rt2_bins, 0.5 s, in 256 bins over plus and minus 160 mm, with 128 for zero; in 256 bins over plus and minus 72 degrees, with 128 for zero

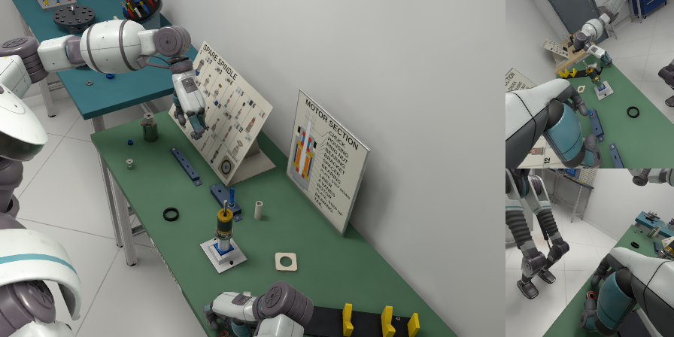R 467 -234 11, -18 -2 -98, -27 96 3, 16, tips 24 33 133, 26 84 135, 9 54 93. L 636 264 220, -1 0 -100, -5 100 0, 26, tips 24 -26 133, 25 -90 136, 8 -55 93. Base. Camera 162 -707 1143, 42 57 -70, 84 -54 7

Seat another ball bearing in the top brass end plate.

0 129 131 119 128 128 128 221 128 128 128 128 128 128 128 128 128 128 128 128 128 128 128 198 128 128 128 128 128 128 128 128 128 128 128 128
